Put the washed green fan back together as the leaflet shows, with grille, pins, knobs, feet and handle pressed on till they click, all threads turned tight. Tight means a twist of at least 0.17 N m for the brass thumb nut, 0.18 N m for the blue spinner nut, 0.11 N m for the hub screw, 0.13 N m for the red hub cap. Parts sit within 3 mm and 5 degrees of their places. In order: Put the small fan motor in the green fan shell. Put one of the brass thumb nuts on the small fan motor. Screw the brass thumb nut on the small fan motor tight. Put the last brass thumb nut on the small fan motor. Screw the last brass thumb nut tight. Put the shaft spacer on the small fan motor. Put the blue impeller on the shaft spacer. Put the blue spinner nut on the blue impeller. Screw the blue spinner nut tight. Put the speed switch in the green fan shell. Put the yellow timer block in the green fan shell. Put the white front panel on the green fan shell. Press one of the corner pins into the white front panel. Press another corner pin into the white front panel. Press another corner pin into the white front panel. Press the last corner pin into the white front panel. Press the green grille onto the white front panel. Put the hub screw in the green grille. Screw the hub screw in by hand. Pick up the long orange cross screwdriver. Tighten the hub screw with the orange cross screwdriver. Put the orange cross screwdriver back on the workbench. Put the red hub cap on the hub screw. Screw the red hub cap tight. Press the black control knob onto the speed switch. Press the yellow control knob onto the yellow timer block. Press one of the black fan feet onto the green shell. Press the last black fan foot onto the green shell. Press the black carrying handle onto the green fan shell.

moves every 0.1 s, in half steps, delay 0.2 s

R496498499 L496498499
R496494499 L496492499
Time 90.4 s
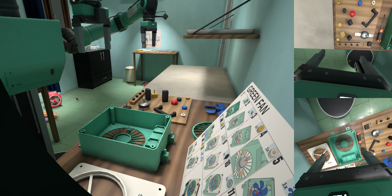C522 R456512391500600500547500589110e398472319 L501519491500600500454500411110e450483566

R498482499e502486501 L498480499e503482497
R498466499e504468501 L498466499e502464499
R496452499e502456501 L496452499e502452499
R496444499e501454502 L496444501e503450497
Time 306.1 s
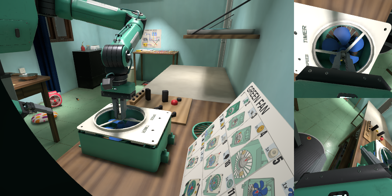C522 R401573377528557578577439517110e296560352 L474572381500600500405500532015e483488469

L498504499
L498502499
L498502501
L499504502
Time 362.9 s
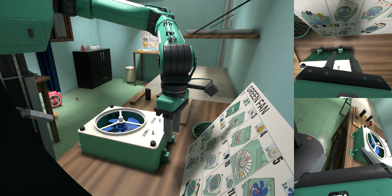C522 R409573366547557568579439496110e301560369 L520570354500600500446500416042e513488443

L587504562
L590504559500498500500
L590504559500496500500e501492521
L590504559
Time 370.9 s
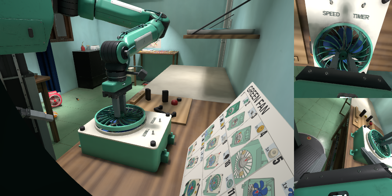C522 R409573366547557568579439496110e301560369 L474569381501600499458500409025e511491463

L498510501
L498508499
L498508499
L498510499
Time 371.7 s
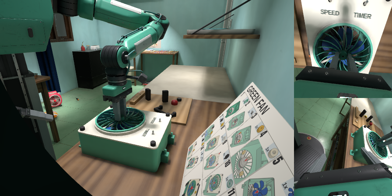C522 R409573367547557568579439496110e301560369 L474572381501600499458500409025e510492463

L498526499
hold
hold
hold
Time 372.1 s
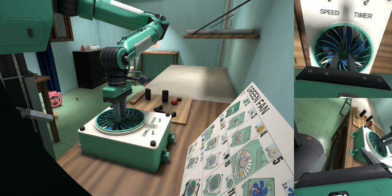C522 R409573367547557568579439496110e301560369 L474573381502600499458500409025e510493462

hold
hold
hold
hold
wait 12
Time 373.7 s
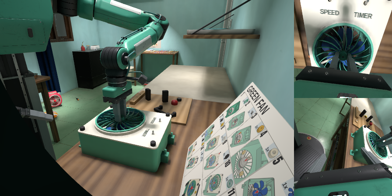C522 R409573367547557568579439496110e301560369 L474573381502600499458500409025e510493462

hold
hold
hold
hold
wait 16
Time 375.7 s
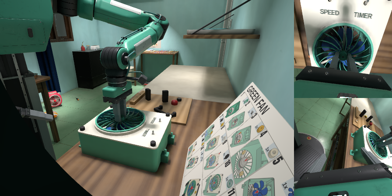C522 R409573367547557568579439496110e301560369 L474573381502600499458500409025e510493462

hold
hold
hold
L500500500500500500500
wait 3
L498498501
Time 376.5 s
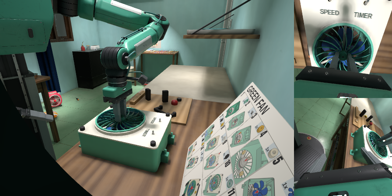C522 R409573366547557568579439496110e301560369 L474573381501600500458500409025e510493463

hold
hold
hold
L498498501500500500510
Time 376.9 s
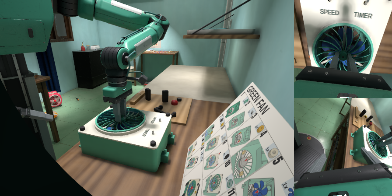C522 R409573366547557568579439496110e301560369 L474573381501600500458500409025e510493463

hold
hold
hold
hold
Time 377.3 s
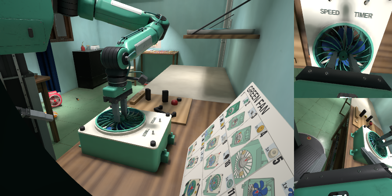C522 R409573366547557568579439496110e301560369 L474573382501600500458500409035e510493463

L496500499
L497502497
L498486499
L498464499
L498452499
L496456501
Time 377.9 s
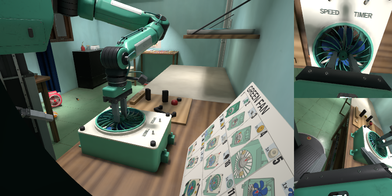C522 R409573366547557568579439496110e301560369 L474571381501600500458500409035e510492463

L498472501
hold
hold
hold
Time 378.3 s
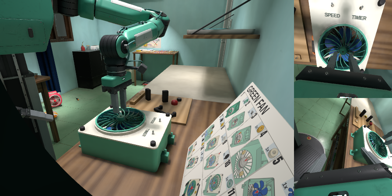C522 R409573366547557568579439496110e301560369 L474564381501600499458500409035e511489464

hold
B498499502
B491496514
B480492532
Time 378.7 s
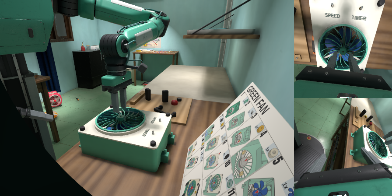C522 R409573366547557568579439496110e301560369 L474564382501600500458500409035e510489464

B472488546
L491494504 B469487549
B474489541
B484494524
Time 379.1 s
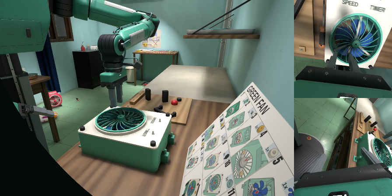C522 R403573377539557573579439506110e295560367 L466564399501600500469500405035e493489485

hold
hold
hold
hold
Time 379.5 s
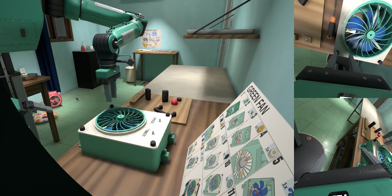C522 R401573380535557574579439509110e294560365 L463564405501600500473500404035e486489492

hold
hold
hold
hold
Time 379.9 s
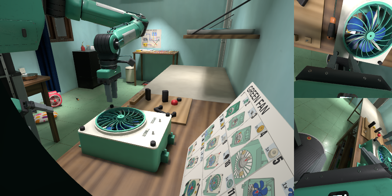C522 R400573380535557574579439509110e294560366 L462564405501600500473500404035e486489492

hold
hold
L500504515500500500490
L506510533
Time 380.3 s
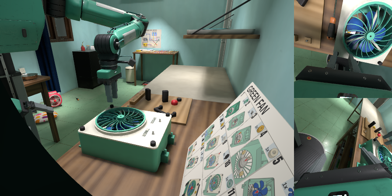C522 R401573380535557574579439509110e294560366 L463564405501600500473500404035e486489492

L512518557500502500500
L515526574500504500500
L517530585
L518530588500502500500
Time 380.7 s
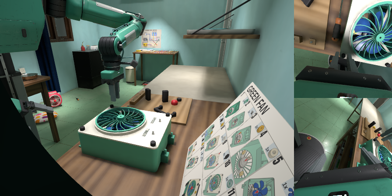C522 R401573380535557574579439509110e294560365 L465568416501600500471500404025e481487503

L518532590500504500500
L518532588500504500500
L519534586502504501500
L518536581
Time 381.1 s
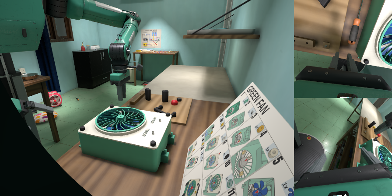C522 R401573380535557574579439509110e294560365 L470576437500600500469500405025e472482520

L511538559
L505534535500502500500
L500522515
L501508504
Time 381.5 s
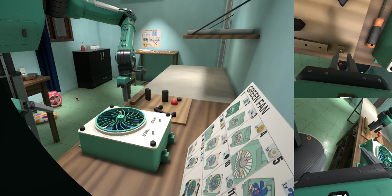C522 R401573380535557574579439509110e294560365 L472583448500600500467500405025e466480526

hold
hold
hold
L496512501
L494526500e509508488
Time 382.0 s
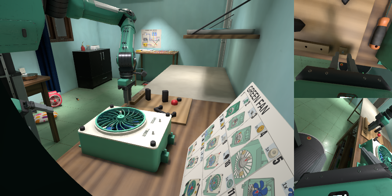C522 R401573380535557574579439509110e294560365 L472585449500600500467500406025e466480526

L496530501
L498524499
L496514499
L498504499
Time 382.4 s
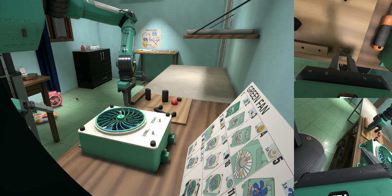C522 R401573380535557574579439509110e294560365 L472590449500600500467500406025e468482524

hold
L498498499501498498475
hold
L496498499500500500500
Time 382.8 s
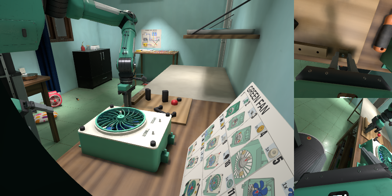C522 R401573380535557574579439509110e294560365 L472591449500600500467500405025e468482524

hold
hold
hold
L498480499
L498460499
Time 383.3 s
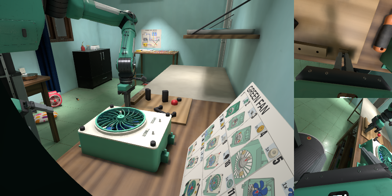C522 R401573380535557574579439509110e294560365 L472591449500600500468500405008e468482524

L498434493
L499420481500498500500
L500426454500482500500
L499442427500466500500
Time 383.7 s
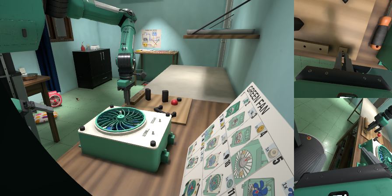C522 R401573380535557574579439509110e294560365 L472581448500600500468500405008e466478527

L499462409500452500500e548526436
L502474401500444500500e554530423
L500480399500442500500
L498480400500442500500
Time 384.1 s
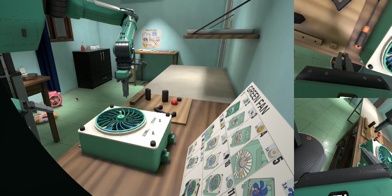C522 R401573380535557574579439509110e294560365 L473571432500600500495500400008e475482515

L500480401500442500500
L500478401498442499500
L500480401498440499500
L500480401500440500500e528524404
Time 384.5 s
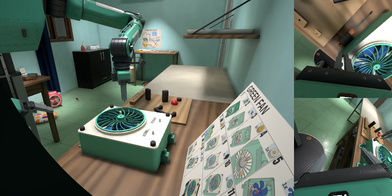C522 R401573380535557574579439509110e294560365 L473567411500600501537501407008e484490497

L500482401500442500500e524520403
L500486405499446498500e516520407
L498502431498460499500
L496516460500476500500
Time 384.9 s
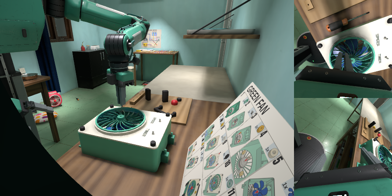C522 R401573380535557574579439509110e294560366 L474563387500600501576501435008e488495477

L498516483500490500500
L500506494
L498500499
hold
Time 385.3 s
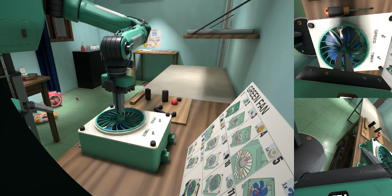C522 R401573380535557574579439509110e294560366 L474566381500600501583501444008e488498471

hold
L498498499
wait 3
L500500500
L500504500501500498500
hold
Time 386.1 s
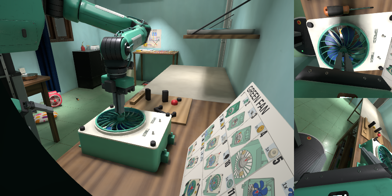C522 R401573380535557574579439509110e294560366 L474566381500600501583501444008e488498471

hold
hold
L499498502
hold
L500500500498498499500
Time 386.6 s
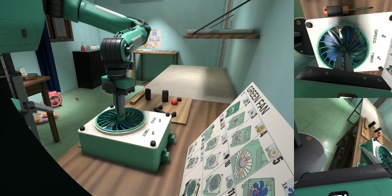C522 R401573380535557574579439509110e294560366 L474567381500600501583500444008e488498471

L498504499
L498506501
L496508501
L498508499
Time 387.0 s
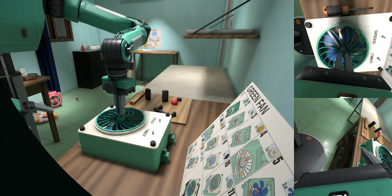C522 R401573380535557574579439509110e294560366 L474567381501600500583500445008e488499472

L498508499
L498506499
L498506499
L498506499
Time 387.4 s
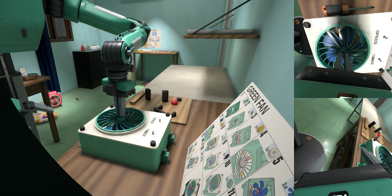C522 R401573380535557574579439509110e294560366 L474569381501600500583500445008e488500471

hold
L498498499
hold
hold
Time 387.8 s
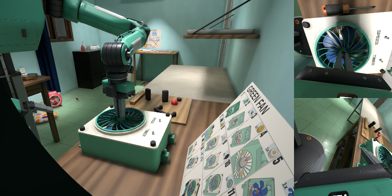C522 R401573380535557574579439509110e294560366 L474570381500600500583500444008e488500471

hold
hold
hold
L498498499501544498500
L498498499501588498500
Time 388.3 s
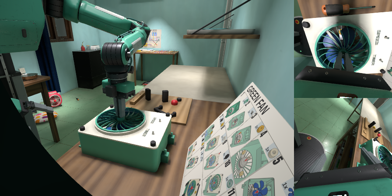C522 R401573380535557574579439509110e294560366 L474570381500600500583500444008e488500471

L498498499500606500500e510474494
L498498499500606500500
L500498500501606498500
L500498500501606498500
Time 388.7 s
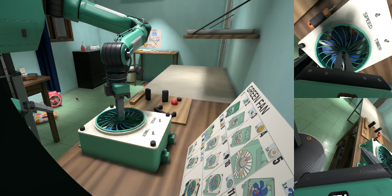C522 R401573380535557574579439509110e294560366 L474570381501600500527500404008e489496470

L500498500501608498500e506480491
L500498500502608499500
L500498500502606499500e508476492
L498498499500606500500
